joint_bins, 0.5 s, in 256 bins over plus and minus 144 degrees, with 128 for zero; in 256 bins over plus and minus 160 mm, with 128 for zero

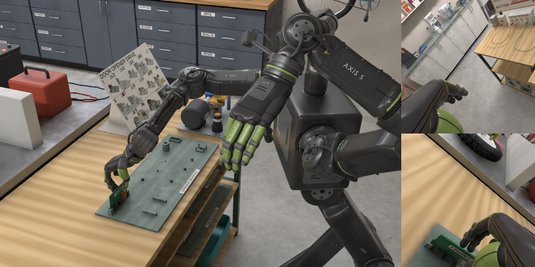R joints 92 9 -107 73 59 -76 97, 608 -38 78, 0 1 -100, 91 -42 0, 18, tips 15 31 125, 24 63 126, 6 63 125, -10 40 66, -21 39 59. L joints 28 130 20 103 111 -102 53, 272 417 507, 0 1 -100, -77 -64 0, 96, tips 15 12 123, 21 -106 124, 4 -106 125, -13 -107 122, -28 -104 102. Torso joints 444. Base. Camera 385 1085 939, -3 -86 -51, -100 5 -1

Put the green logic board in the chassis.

128 128 128 128 128 128 128 0 128 137 128 128 119 129 128 120 128 128 128 128 128 128 128 128 128 128 128 128 128 128 255 128 128 128 128 128 128 128 128 128 128 128 128 128 128 128 128 128 128 128
